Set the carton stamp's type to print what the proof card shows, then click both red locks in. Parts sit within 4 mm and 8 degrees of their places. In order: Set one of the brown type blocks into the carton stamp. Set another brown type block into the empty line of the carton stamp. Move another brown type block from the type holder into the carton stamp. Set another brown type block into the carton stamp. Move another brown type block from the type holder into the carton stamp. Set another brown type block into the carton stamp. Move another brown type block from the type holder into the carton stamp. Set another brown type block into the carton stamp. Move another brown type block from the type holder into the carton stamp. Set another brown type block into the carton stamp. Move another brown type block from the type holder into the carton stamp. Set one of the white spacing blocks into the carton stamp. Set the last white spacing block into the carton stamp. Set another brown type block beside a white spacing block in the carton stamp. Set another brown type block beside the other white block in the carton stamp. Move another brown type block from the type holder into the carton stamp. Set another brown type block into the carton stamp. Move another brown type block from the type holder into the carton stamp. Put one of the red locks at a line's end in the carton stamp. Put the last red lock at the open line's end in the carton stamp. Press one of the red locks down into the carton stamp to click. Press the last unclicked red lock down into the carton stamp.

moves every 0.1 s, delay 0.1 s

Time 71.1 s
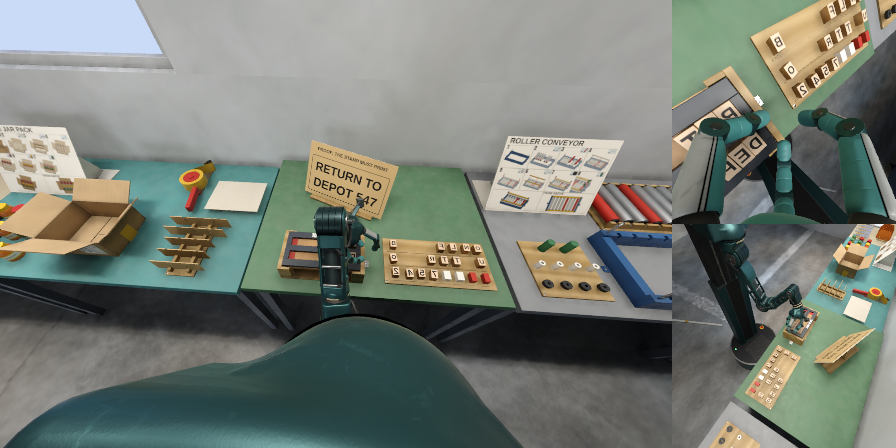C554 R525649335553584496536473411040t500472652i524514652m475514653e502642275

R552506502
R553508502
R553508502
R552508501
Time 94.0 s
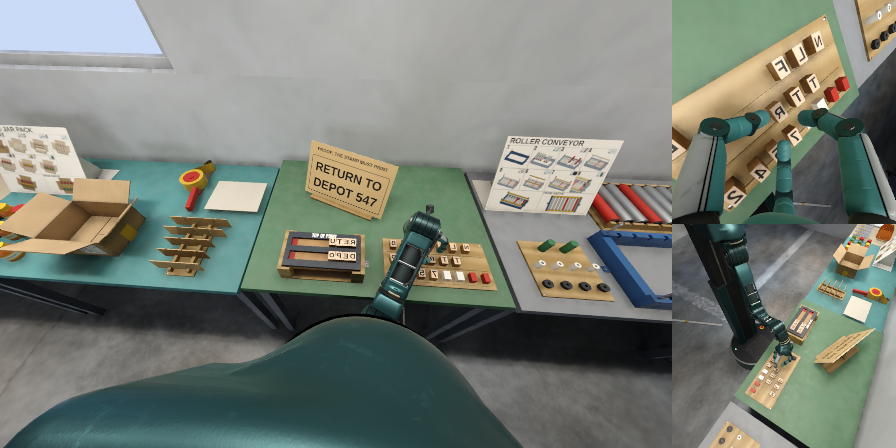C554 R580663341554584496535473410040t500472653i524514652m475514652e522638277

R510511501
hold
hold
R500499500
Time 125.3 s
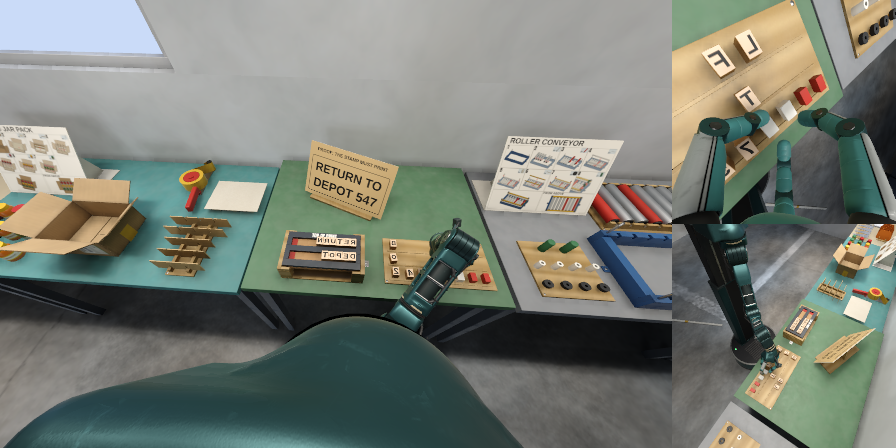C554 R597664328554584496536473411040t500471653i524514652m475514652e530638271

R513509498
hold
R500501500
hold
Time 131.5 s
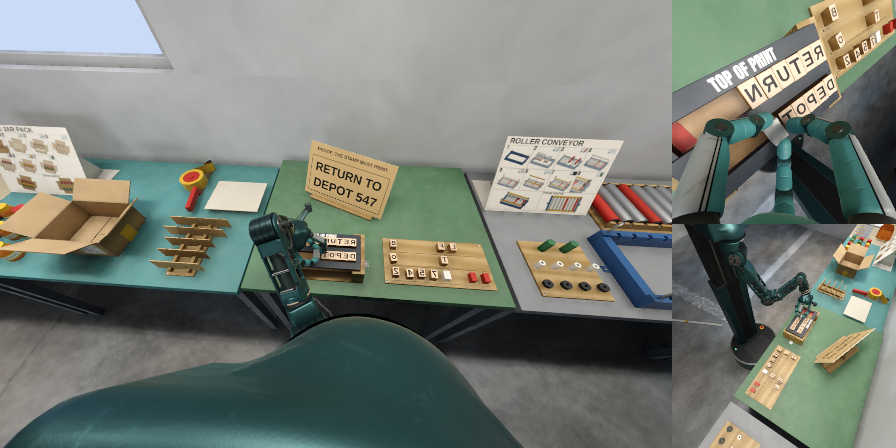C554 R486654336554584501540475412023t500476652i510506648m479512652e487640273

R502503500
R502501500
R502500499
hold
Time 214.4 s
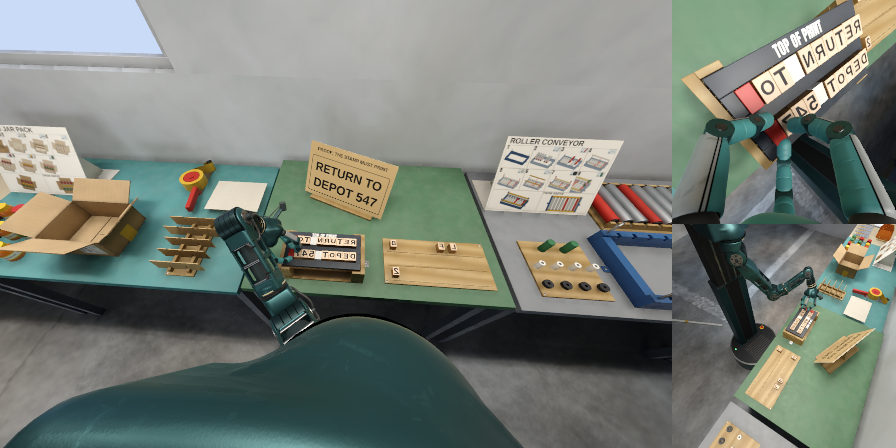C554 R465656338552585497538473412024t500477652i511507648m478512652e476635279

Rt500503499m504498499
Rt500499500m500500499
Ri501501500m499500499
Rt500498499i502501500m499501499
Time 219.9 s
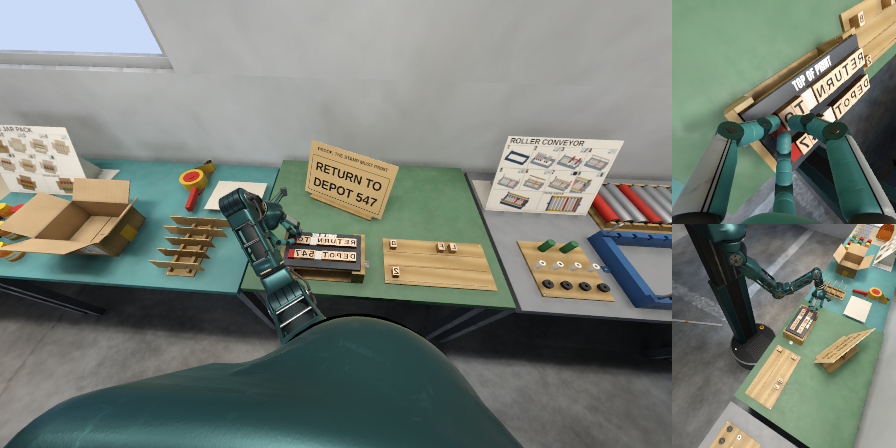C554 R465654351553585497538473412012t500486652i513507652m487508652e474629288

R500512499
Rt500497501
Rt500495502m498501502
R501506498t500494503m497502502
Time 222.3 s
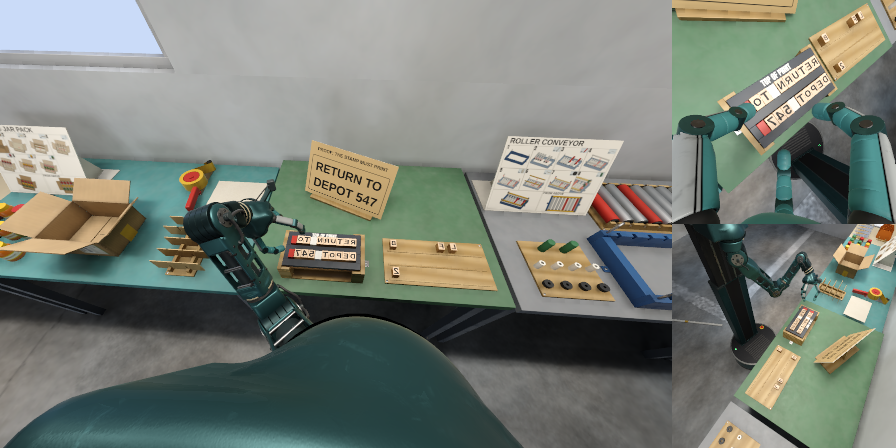C554 R466630338553582519538496408075t500454652i540523652m460523652e470632279

hold
hold
hold
hold
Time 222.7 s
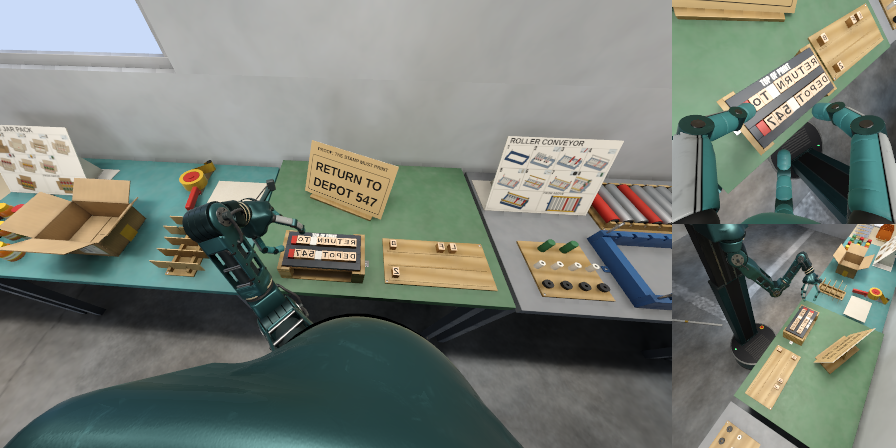C554 R466630338554582518538496408075t500454652i540523652m460523652e470632279

hold
hold
hold
hold
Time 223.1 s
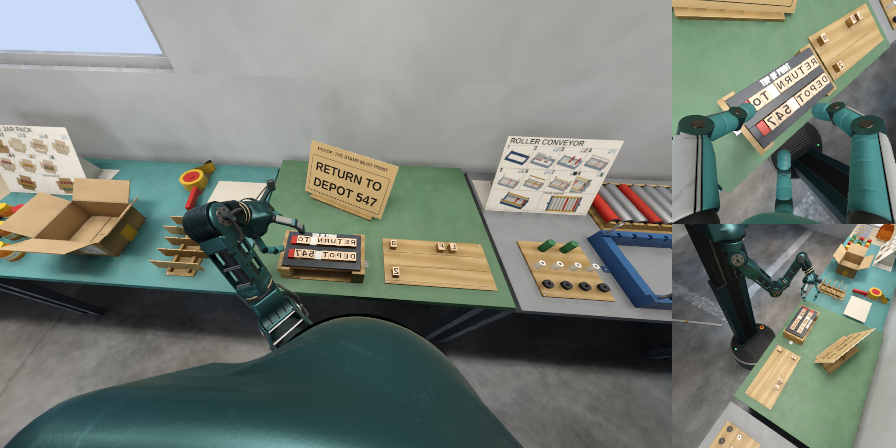C554 R466630338554582518538495408075t500454652i540523652m460523652e470632279

done
